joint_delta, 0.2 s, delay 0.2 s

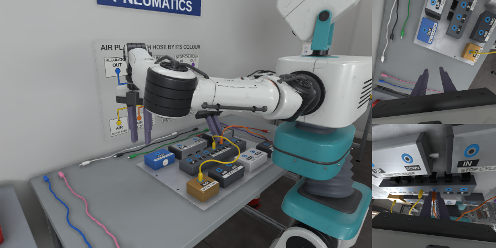R joints 81 1 -92 50 -54 101 -111, 390 40 70, -68 20 -71, -30 -95 1, 13. L joints 118 74 -107 101 -81 98 -36, 418 421 171, 1 0 -100, -89 -46 0, 36. Torso joints 371. Base. Camera -167 799 462, 67 -66 -33, -70 -71 1

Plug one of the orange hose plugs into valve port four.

R493497497494494496494487 L500499500499500500499500
